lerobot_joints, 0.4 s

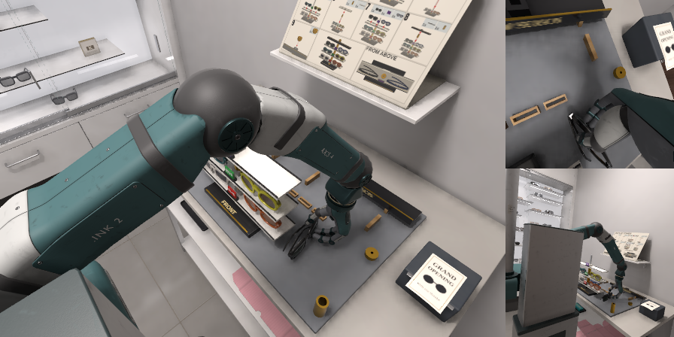R joints 101 60 77 50 58, -5 -544 51, 58 32 -75, -73 -22 -65, 21, tips 15 29 124, 21 64 125, 4 65 125. Torso joints 719. Base. Camera -238 -161 712, 55 -44 -71, -65 -76 -3
{"j1.pos": 100.6, "j2.pos": 60.0, "j3.pos": 77.4, "j4.pos": 49.5, "j5.pos": 57.6, "grip.pos": 22, "thumb_x.pos": 15.3, "thumb_y.pos": 28.7, "thumb_z.pos": 124.1, "index_x.pos": 21.2, "index_y.pos": 64.2, "index_z.pos": 125.1, "middle_x.pos": 3.8, "middle_y.pos": 64.5, "middle_z.pos": 125.2, "t1.pos": 718.7, "forward.pos": 0.0, "left.pos": 0.0, "turn_left.pos": 0.0}

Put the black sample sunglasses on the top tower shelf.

{"j1.pos": 102.0, "j2.pos": 61.4, "j3.pos": 75.7, "j4.pos": 49.9, "j5.pos": 57.5, "grip.pos": 11, "thumb_x.pos": 15.3, "thumb_y.pos": 34.4, "thumb_z.pos": 124.2, "index_x.pos": 21.2, "index_y.pos": 64.2, "index_z.pos": 125.1, "middle_x.pos": 3.8, "middle_y.pos": 55.7, "middle_z.pos": 125.2, "t1.pos": 718.6, "forward.pos": -0.1, "left.pos": 0.0, "turn_left.pos": 0.0}
